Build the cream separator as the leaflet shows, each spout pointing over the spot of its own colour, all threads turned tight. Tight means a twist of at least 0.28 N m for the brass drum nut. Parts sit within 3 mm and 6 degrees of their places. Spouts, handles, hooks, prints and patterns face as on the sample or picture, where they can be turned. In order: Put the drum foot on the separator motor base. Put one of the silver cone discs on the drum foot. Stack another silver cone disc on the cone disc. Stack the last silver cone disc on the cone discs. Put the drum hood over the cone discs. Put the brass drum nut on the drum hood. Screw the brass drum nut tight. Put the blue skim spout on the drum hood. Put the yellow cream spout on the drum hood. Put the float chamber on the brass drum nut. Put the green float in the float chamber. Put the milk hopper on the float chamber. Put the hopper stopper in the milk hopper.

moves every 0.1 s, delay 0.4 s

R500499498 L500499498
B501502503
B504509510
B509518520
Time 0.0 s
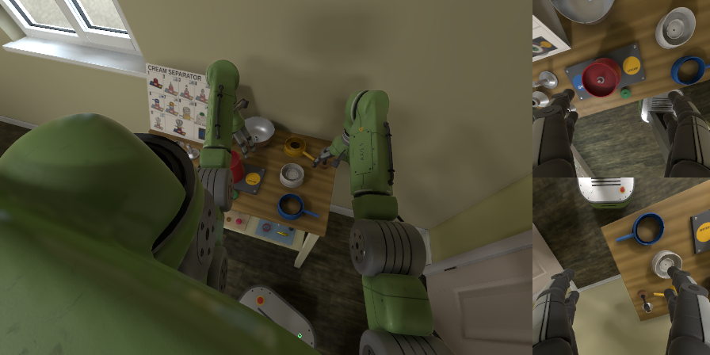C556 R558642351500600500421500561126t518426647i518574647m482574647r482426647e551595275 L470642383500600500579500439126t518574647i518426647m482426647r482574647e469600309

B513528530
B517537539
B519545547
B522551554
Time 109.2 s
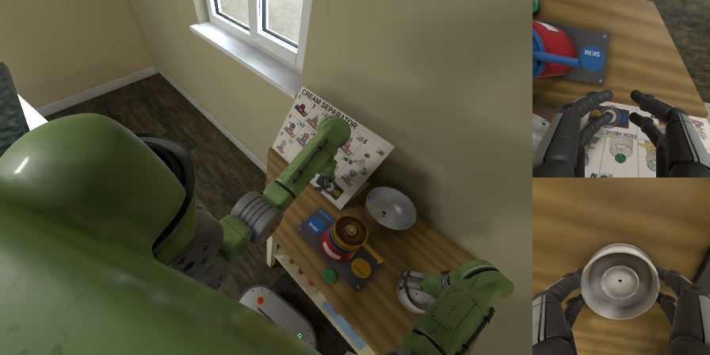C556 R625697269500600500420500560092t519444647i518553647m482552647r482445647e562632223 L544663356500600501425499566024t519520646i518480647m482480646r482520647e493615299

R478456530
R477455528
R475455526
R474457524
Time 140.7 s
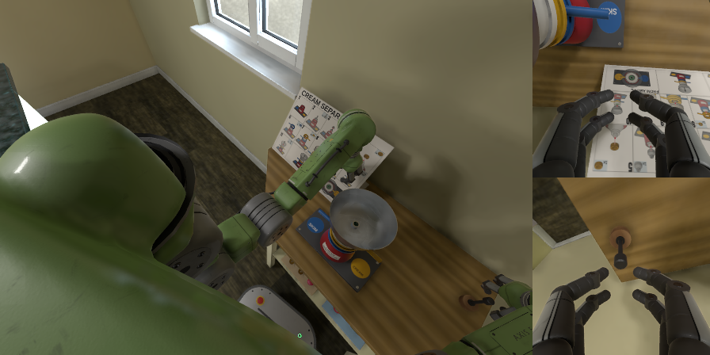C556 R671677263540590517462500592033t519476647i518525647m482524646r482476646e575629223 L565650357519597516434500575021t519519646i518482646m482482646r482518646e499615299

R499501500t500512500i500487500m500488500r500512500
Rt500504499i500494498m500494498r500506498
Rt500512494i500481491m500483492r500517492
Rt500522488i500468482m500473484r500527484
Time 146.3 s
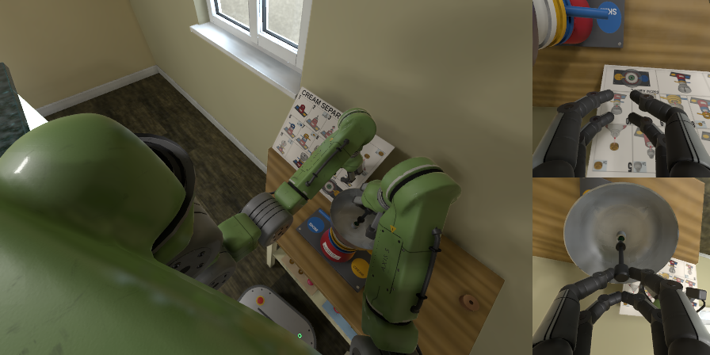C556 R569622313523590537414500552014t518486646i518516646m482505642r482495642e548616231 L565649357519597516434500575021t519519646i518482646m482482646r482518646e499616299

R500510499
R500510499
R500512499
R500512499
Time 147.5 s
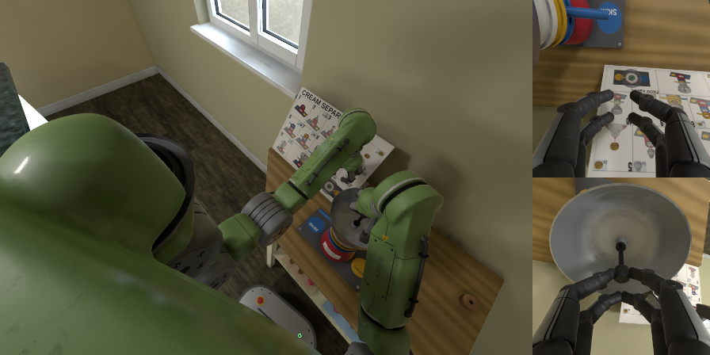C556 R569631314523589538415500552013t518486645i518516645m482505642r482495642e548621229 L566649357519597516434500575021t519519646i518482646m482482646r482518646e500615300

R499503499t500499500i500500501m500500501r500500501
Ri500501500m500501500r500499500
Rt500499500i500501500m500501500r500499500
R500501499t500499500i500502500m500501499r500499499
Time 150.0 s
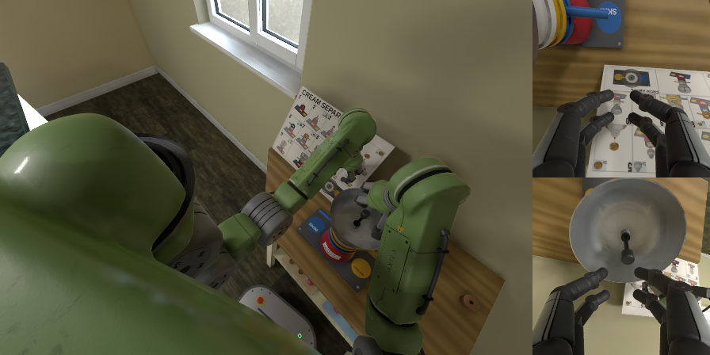C556 R572622312523590537414500552036t519474647i518526646m482525646r482475646e549615231 L565649357519597516434500575021t519519646i518482646m482482646r482518646e499615299

R547512486500505499500
R546512487500504499500
R543511488500504499500
R537511489500504499500e511501499
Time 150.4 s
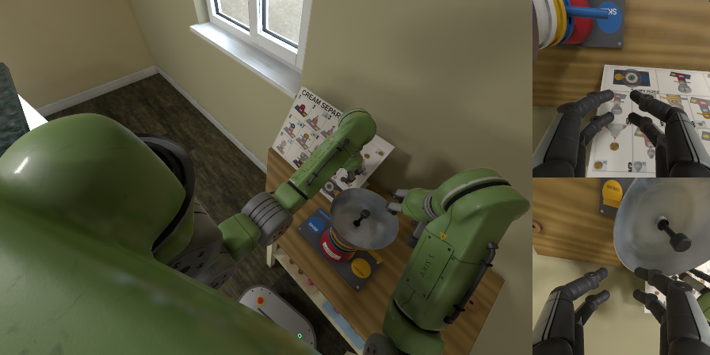C556 R590623307524590536417500556036t519474647i518526646m482525646r482474646e554617230 L565649357519597516434500575021t519519646i518482646m482482646r482518646e499615299

R526512492e507502497
R514513495e503506498 Le501499501
R505509497
hold
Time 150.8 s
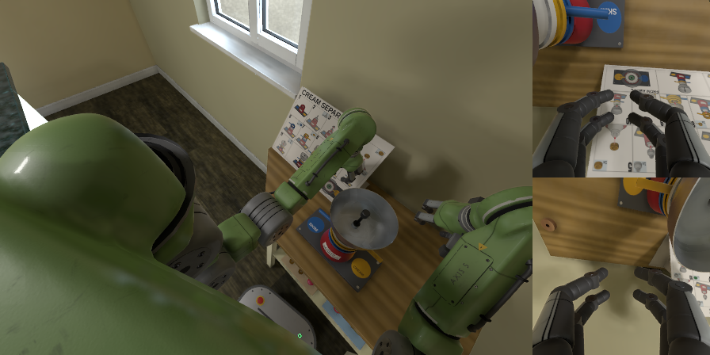C556 R612629302527590534421500562036t519474647i518526646m482525646r482474646e559620230 L565649357519597516434500575021t519519646i518482646m482482646r482518646e499615299

hold
hold
hold
hold
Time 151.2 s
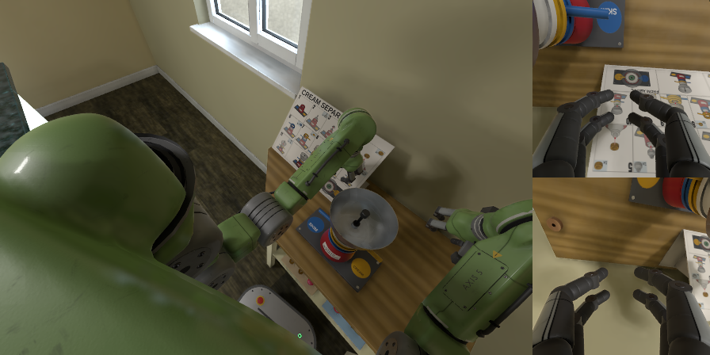C556 R619634299527590533423500564036t519474647i518526646m482525646r482474646e561621230 L565649357519597516434500575021t519519646i518482646m482482646r482518646e499615299

hold
hold
hold
hold
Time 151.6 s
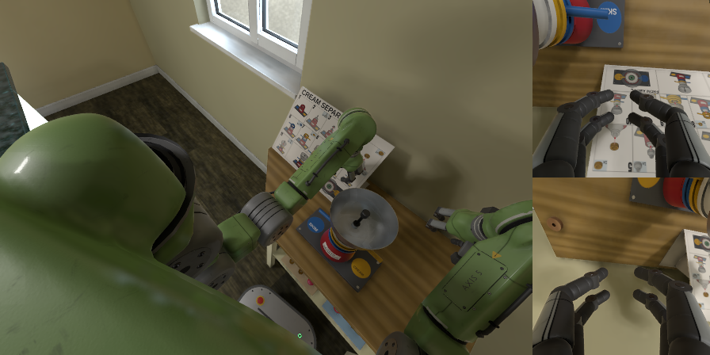C556 R619634299528590533423500564036t519474647i518526646m482525646r482474646e561621230 L565649357519597516434500575021t519519646i518482646m482482646r482518646e499615299

hold
hold
hold
hold
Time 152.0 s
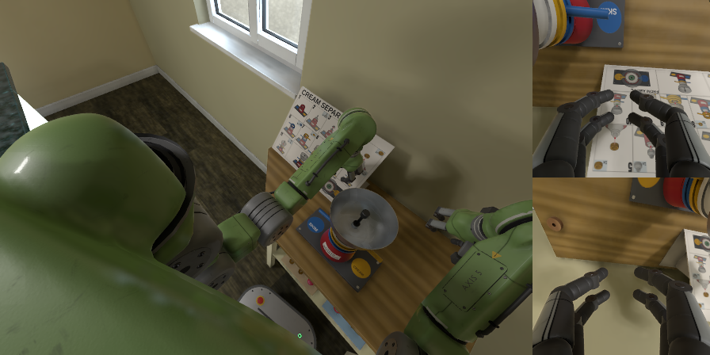C556 R619634299528590533423500564036t519474647i518526646m482525646r482474646e561621230 L565649357519597516434500575021t519519646i518482646m482482646r482518646e499615299

done
